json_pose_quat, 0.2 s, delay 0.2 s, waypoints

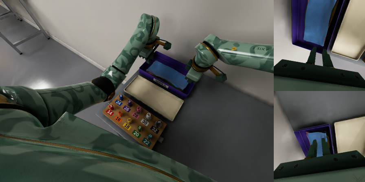R 535 -81 131, 24 -6 -97, -94 23 -24, 16. L 585 146 127, 23 -6 -97, -94 23 -24, 21. Base. Camera 122 27 578, 48 20 -86, 39 -92 0
{"right": {"position": [0.535, -0.081, 0.131], "rotation": [0.075, -0.611, 0.782, -0.096], "gripper": 0.016}, "left": {"position": [0.585, 0.146, 0.127], "rotation": [0.074, -0.611, 0.782, -0.096], "gripper": 0.021}, "base": [0.000, 0.000, 0.000]}

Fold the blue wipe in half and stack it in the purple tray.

{"right": {"position": [0.519, -0.120, 0.151], "rotation": [0.078, -0.610, 0.781, -0.105], "gripper": 0.056}, "left": {"position": [0.569, 0.182, 0.147], "rotation": [0.075, -0.611, 0.782, -0.097], "gripper": 0.057}}
